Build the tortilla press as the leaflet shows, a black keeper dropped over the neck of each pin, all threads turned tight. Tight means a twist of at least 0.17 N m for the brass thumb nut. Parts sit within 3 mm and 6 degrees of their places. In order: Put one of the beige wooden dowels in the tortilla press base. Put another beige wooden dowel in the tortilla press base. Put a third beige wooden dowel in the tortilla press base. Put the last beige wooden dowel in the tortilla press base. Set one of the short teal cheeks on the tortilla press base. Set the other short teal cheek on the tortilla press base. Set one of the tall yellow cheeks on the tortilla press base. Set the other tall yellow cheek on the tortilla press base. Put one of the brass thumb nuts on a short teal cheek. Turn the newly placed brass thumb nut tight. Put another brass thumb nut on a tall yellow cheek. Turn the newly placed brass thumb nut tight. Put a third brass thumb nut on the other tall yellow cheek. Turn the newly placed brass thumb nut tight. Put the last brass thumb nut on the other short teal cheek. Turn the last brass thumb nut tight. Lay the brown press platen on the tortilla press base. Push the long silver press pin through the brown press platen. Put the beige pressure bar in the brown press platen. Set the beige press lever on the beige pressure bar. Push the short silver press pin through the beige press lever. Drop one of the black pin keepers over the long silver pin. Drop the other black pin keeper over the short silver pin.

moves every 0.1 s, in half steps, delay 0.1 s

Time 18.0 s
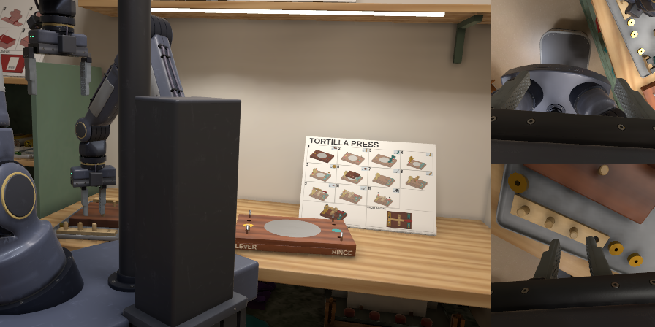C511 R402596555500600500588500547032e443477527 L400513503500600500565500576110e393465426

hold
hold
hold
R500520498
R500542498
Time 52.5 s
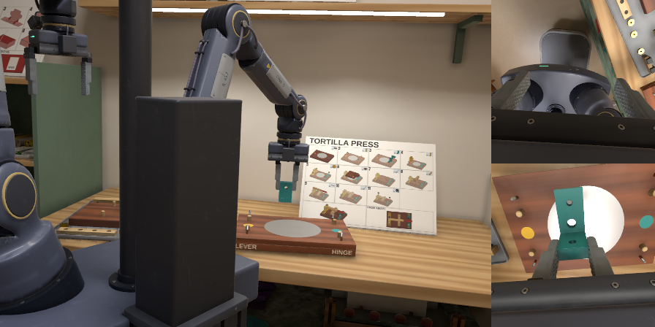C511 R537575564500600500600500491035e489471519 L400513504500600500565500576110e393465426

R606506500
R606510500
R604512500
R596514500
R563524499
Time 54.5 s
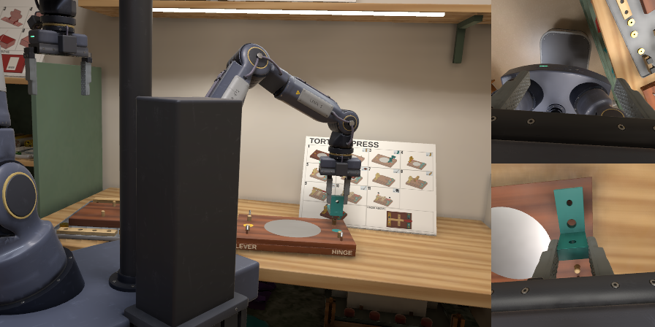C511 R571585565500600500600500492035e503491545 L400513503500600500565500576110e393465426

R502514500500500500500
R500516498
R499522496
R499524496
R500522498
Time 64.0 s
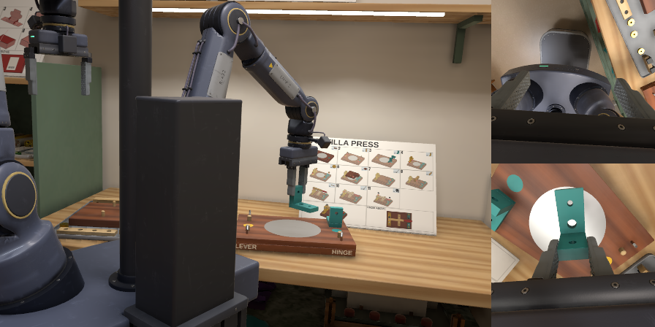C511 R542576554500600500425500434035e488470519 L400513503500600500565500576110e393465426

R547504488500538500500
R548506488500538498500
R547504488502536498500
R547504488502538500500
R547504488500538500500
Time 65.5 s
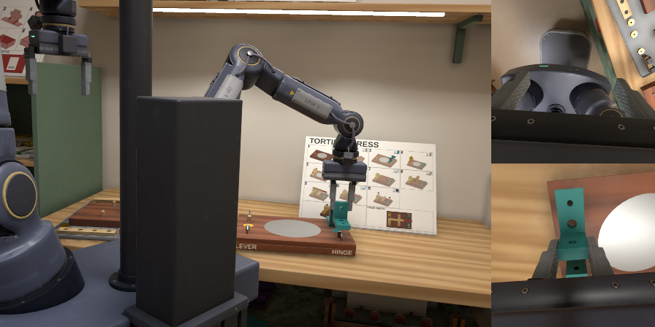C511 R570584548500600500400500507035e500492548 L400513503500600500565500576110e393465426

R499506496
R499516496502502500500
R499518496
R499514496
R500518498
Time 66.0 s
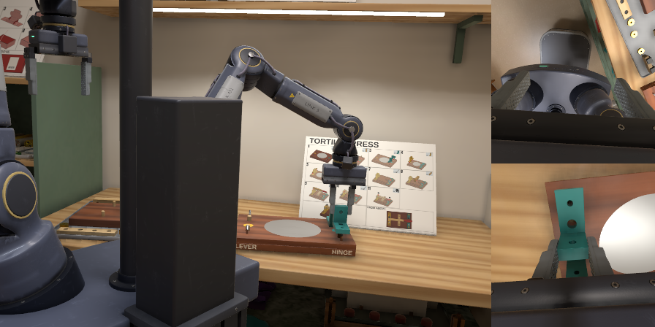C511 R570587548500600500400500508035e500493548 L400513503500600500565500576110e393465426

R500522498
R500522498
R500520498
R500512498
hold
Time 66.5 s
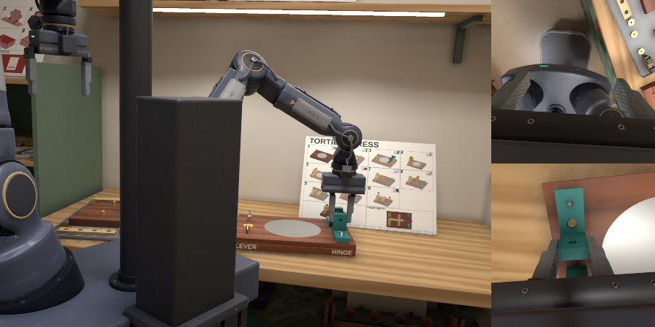C511 R570593548500600500400500508035e502496550 L400513503500600500565500576110e393465426

hold
R500498498
R500496498500500500511
hold
hold
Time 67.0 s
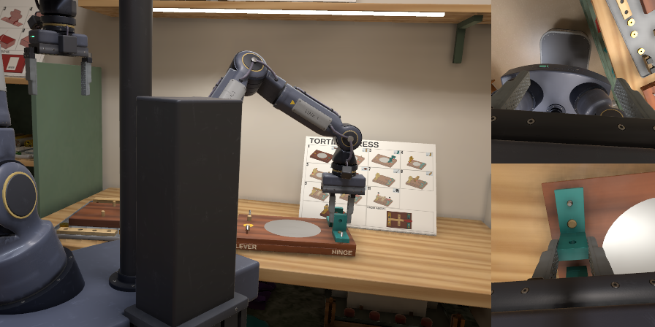C511 R570593548500600500400500508035e502496550 L400513503500600500565500576110e393465426

hold
hold
hold
R500494498
R498472498
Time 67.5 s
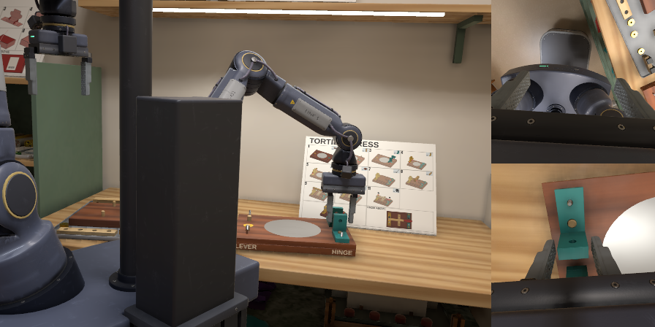C511 R570593548500600500400500508046e502496550 L400513503500600500565500576110e393465426

R492450502500500500510
R464454516e459468488
R433466531500498500500
R411480543
R406486547
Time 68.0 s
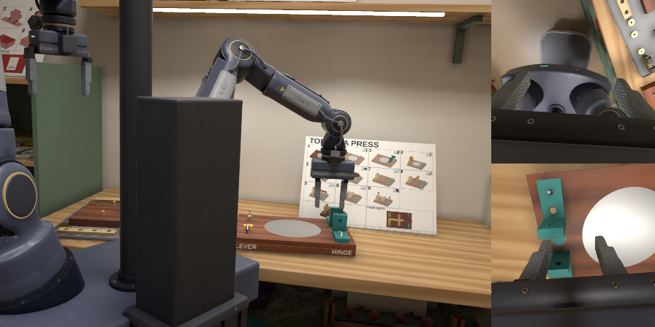C511 R561583553500600500400500507056e494488547 L400513503500600500565500576110e393465426

R406490547
R404490547500498500500
R403490545
R404490547
R406490547
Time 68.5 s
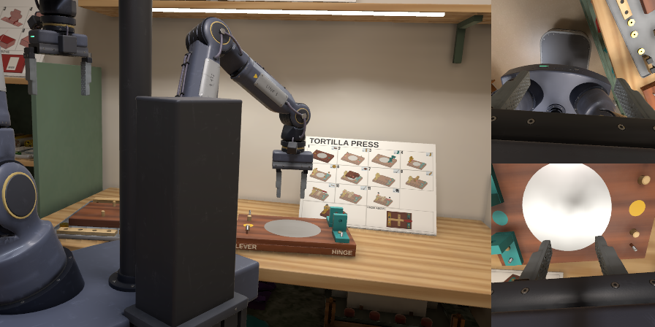C511 R535581565501600500400501506056e478478537 L400513503500600500565500576110e393465426

R404490547500498502500
R402490548e443498494
R404490547e438502499
R404490547500498500500e441504500
R405490545
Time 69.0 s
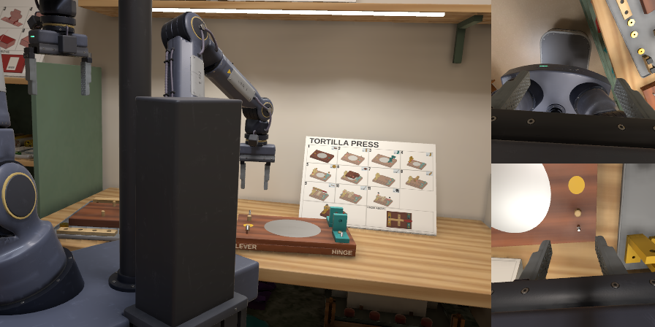C511 R510578579501600500400501505056e464475534 L400513504500600500565500576110e393466426

R407490544
R408490546500498502500
R407490544
R415492541
R438510527
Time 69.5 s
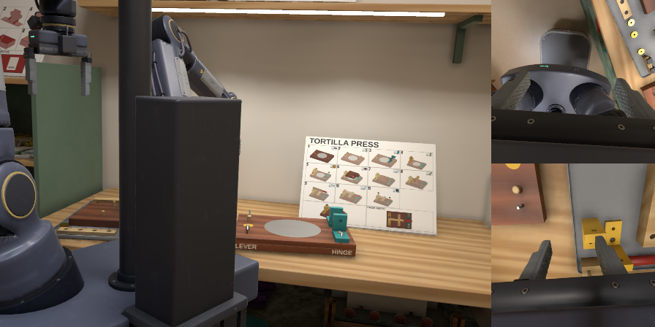C511 R485576591500600500400500504056e449478534 L400513504500600500565500576110e393465426

R470526513
R491522504
hold
hold
hold
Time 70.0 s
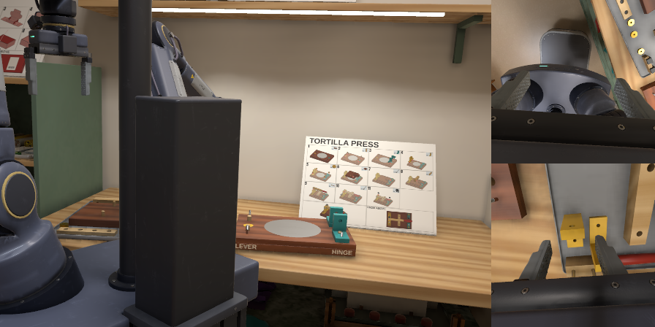C511 R478580595500600500400500504056e444481536 L400513504500600500565500576110e393465426

hold
hold
R501496496
hold
hold
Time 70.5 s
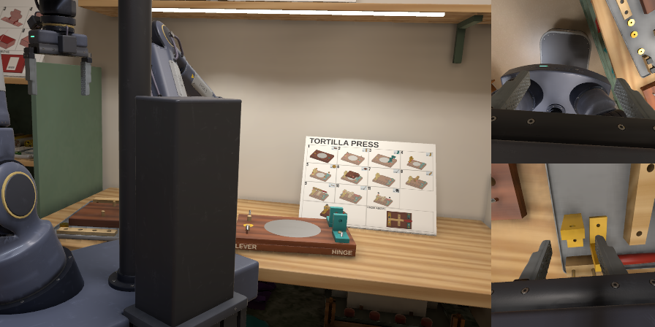C511 R478580595500600500400500504056e445481536 L400513504500600500565500576110e393465426

hold
R501518496
R501536494
R501542496
R499538496
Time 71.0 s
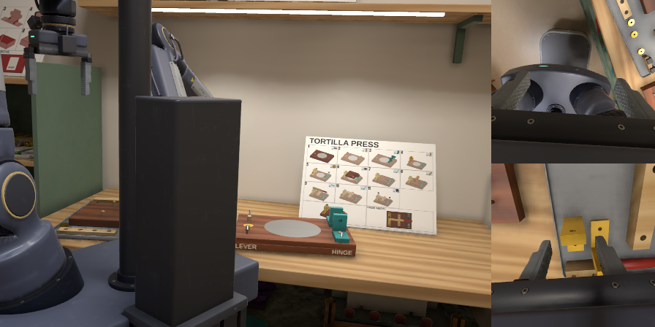C511 R479585594500600500400500504056e444483538 L400513504500600500565500576110e393465426

R501536496
R501530496
R500518498
R500506498
hold
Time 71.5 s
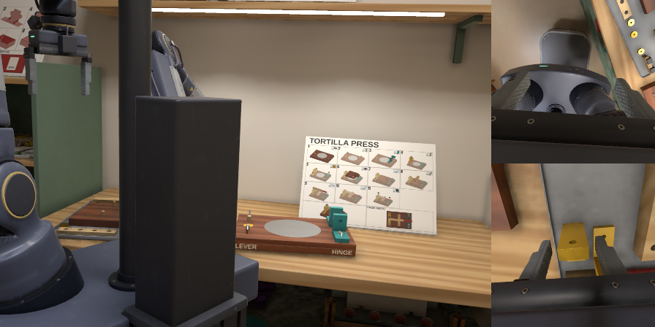C511 R479593594500600500400500504056e444486542 L400513504500600500565500576110e393465426

R501496496500498500460
R500496498500498500460
R500498498500500500460
hold
R501498496500500500460
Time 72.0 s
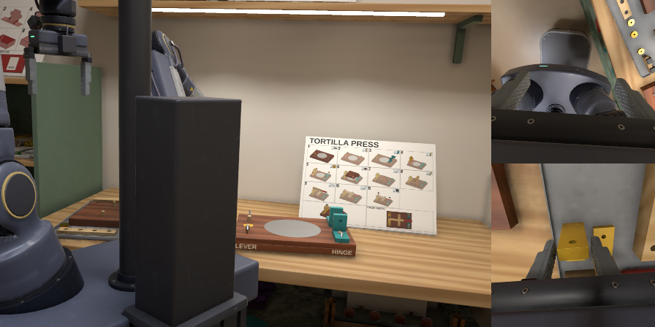C511 R479593594500600500400500503037e444486543 L400513504500600500565500576110e393465426

R502498498502500500490
R502494498502500500490
R503478495500500500490
R508460488
R529454471
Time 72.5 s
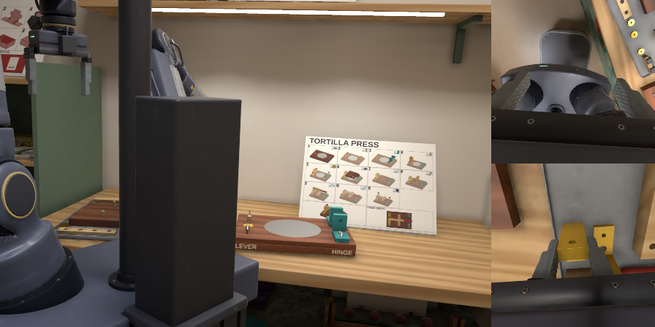C511 R479590594500600500400500503035e444485541 L400513504500600500565500576110e393465426

R551458452500502500500
R564462444500504500500
R569462438
R568462436500502500500
R570460436500502500500
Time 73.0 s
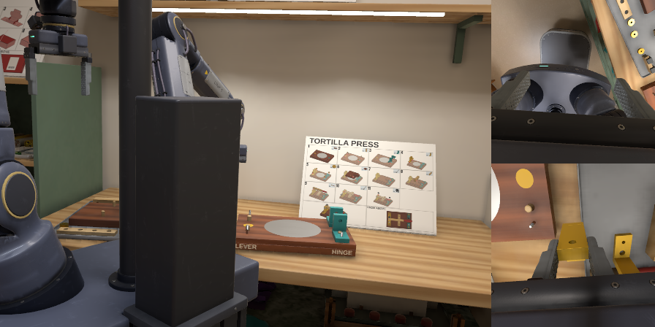C511 R494580581500600500400500505035e452476532 L400513504500600500565500576110e393465426

R569462438
R563468442498502500500
R541494461
R522516479500502498500
R508516490
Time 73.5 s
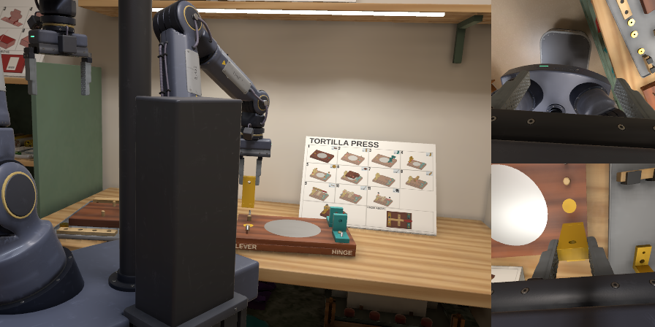C511 R509574568499600500400499507035e461471524 L400513503500600500565500576110e393465426

hold
R500498498
hold
R500500498
R500508498e514500499
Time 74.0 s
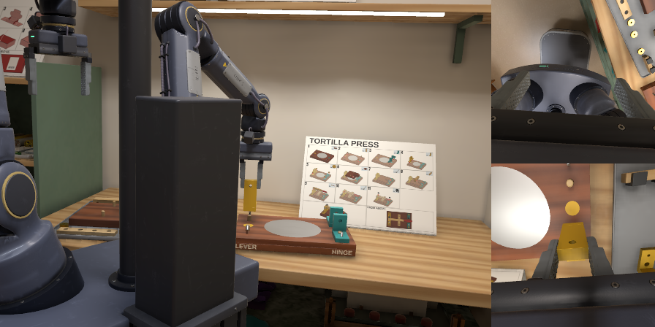C511 R509576568500600500400500507035e462471525 L400513504500600500565500576110e393465426

R500516498
R502518498
R501516496498500500500
R499518496
R500520498
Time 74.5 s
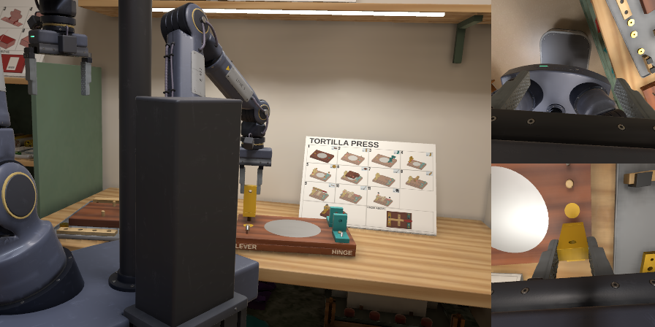C511 R509580567500600499400500507035e465471526 L400513504500600500565500576110e393465426

R500522498
R501520496
R501512496
hold
hold
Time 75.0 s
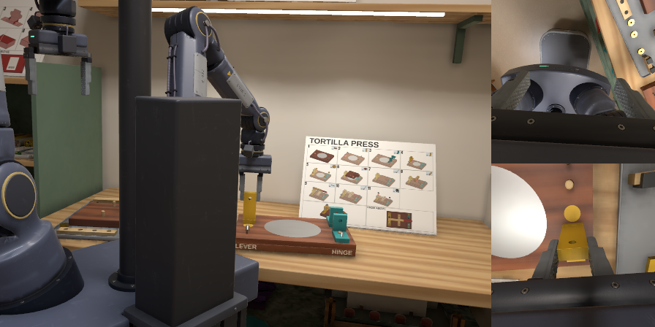C511 R509585567500600499400500507035e467473530 L400513503500600500565500576110e393465426

hold
R500500498
R500498498502500500511
hold
hold
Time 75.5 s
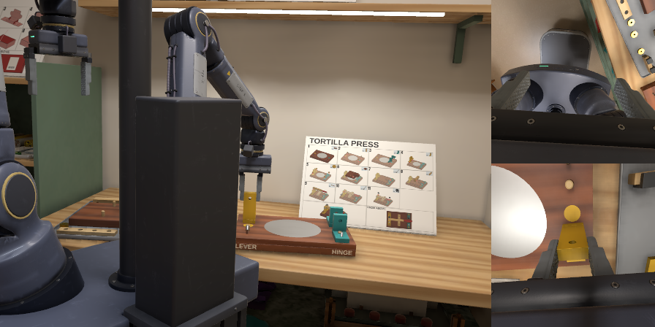C511 R509585567500600499400500507035e467473529 L400513504500600500565500576110e393465426

hold
hold
hold
R500494498
R500470498
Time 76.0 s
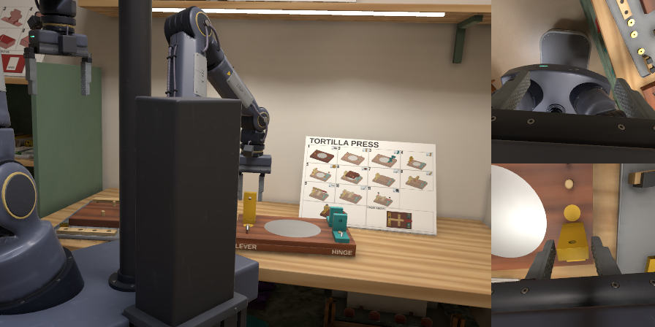C511 R509585568500600499400500507046e467473529 L400513504500600500565500576110e393465426

R496446501500498500479
R486454509500486500500
R474474522500474500500e499494486
R470490531500466500500
R464496534500462502500
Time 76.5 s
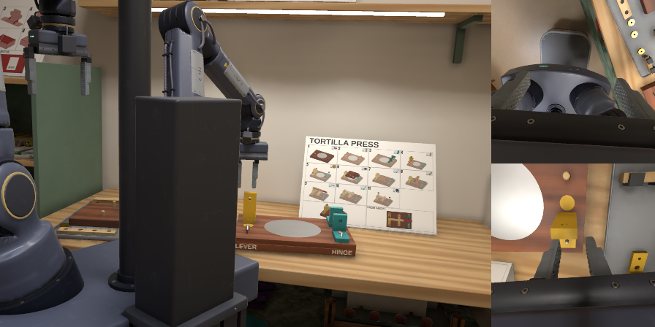C511 R505576571500600500400500494025e464471524 L400513503500600500565500576110e393465426

R464498534500460500500
R464496534500462500500
R464496534500462500500
R464498534500462502500
R464498532502462502500
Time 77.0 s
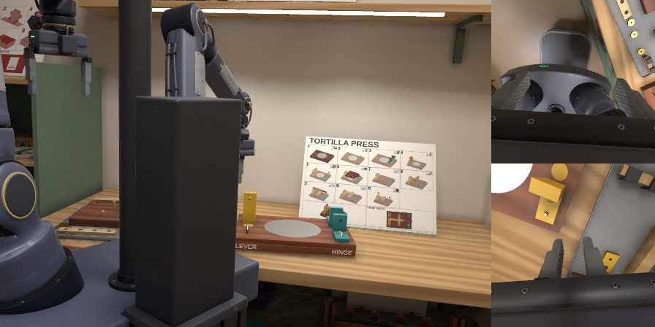C511 R496576581500600499409500459025e465471526 L400513504500600500565500576110e393465426

R462498535502460500500
R464498534502460500500
R464498534500462500500
R464496534500462500500
R464496534500462502500
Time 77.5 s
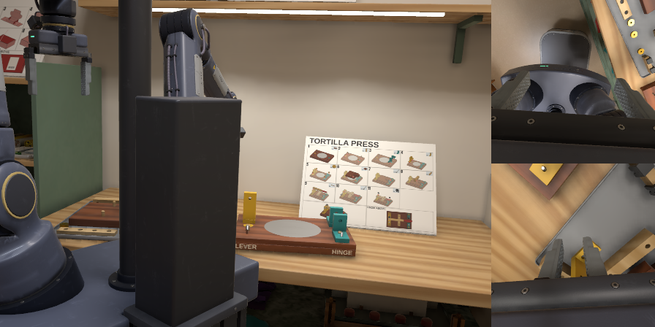C511 R486576591501600499430500429025e463473530 L400513504500600500565500576110e393465426

R464498534502462502500
R464498532502462500500
R464498534500460500500
R464498534500462502500
R464498534500462502500
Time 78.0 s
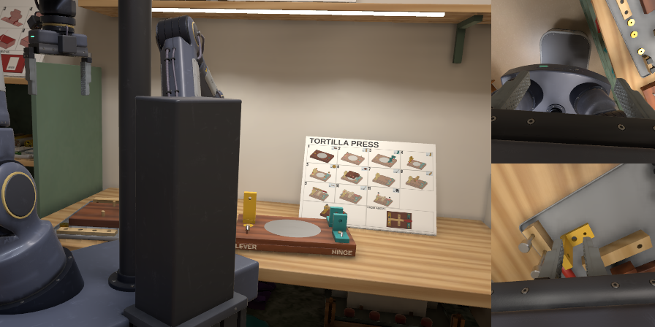C511 R476576601500600500460500409025e460477535 L400513503500600500565500576110e393465426

R464496534502462500500
R464496534502462500500
R467502529500464500500
R478516521500474500500
R488528511500486502500
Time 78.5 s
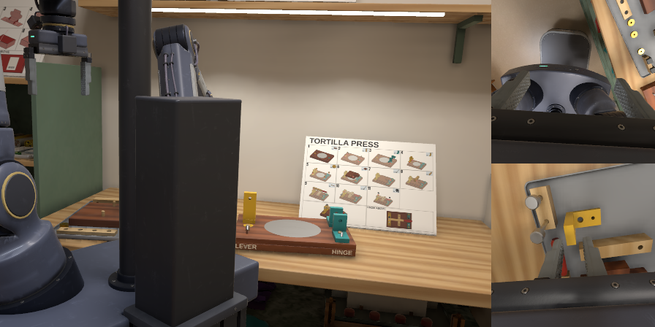C511 R467576611500600500492500400025e457481541 L400513504500600500565500576110e393465426

R495520503
R500504498502500500500
hold
hold
R502516498
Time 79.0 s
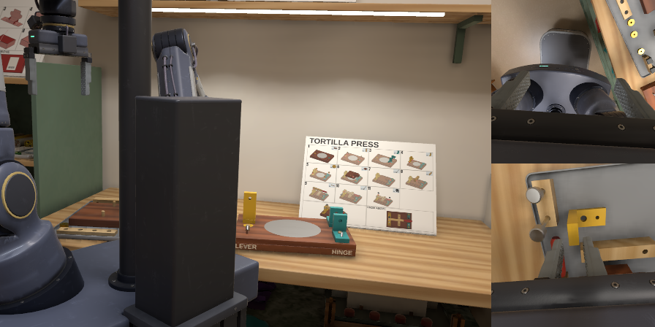C511 R466580612500600500496500400025e456483543 L400513503500600500565500576110e393465426

R502534498500502500500
R501542496
R501538496
R501534496
R500530498
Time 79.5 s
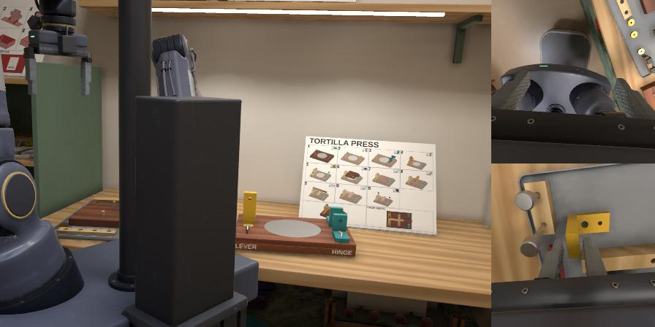C511 R466589611500600500495500400025e455486547 L400513504500600500565500576110e393465426

R500518498
hold
hold
R499496496500500500475
hold
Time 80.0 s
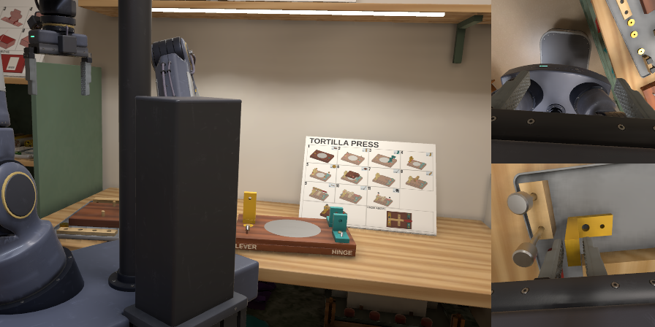C511 R466593612500600500495500400025e454488549 L400513504500600500565500576110e393465426

hold
R502498498
hold
hold
R501494496
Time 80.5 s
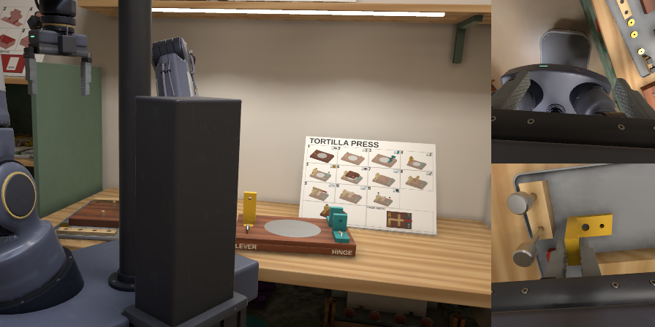C511 R466593611500600500495500400015e454488549 L400513504500600500565500576110e393465426

R502478489
R503460475
R510458443
R516468411500502500500
R520472391
